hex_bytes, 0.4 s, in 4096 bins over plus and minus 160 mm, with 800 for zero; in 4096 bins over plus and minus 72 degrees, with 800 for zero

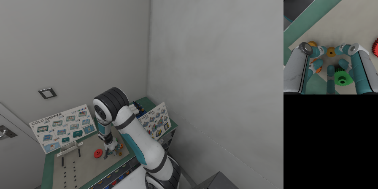R -232 851 358, 8 100 0, -54 4 84, 38, tips 0 -27 147, 26 -8 146, 16 22 147, -16 22 147, -25 -8 147. Base. Camera 905, 0 60 80, 100 0 0

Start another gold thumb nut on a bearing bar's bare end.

8097FE8898048127F1C39800800800800800800800800800800800800800800800800800800
